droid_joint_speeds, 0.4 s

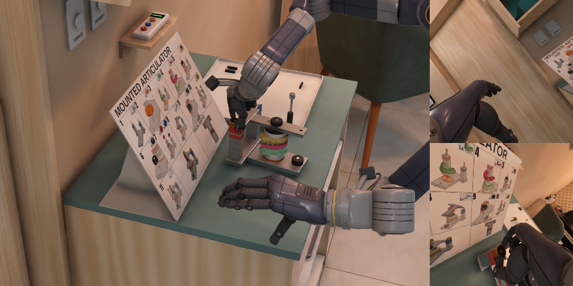R joints 16 83 -101 74 60 -105 135, 539 -157 120, 1 -1 -100, 23 -97 1, 13, tips 16 27 107, 17 65 108, 6 45 63, -10 42 56, -22 42 51. L joints 10 39 49 101 45 -94 -57, 532 387 278, 65 -17 -74, -72 19 -67, 96, tips 15 12 123, 21 -106 124, 4 -106 125, -13 -107 122, -28 -104 102. Torso joints 559. Base. Camera 618 1324 1054, -2 -83 -56, -100 0 3

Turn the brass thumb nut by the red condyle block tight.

[0.03, 0.00, 0.00, 0.05, -0.02, 0.03, -0.05, 0.88, -0.003, -0.014, 0.006, -0.003, 0.020, 0.009, 0.000, 0.000, 0.000, 0.000, 0.000, 0.000, 0.000, 0.000, 0.000, 0.00, 0.00, 0.00, 0.00, 0.00, 0.00, 0.00, 0.00, 0.000, 0.000, 0.000, 0.000, 0.000, 0.000, 0.000, 0.000, 0.000, 0.000, 0.000, 0.000, 0.000, 0.000, 0.000, 0.000, 0.000, 0.000, 0.000]
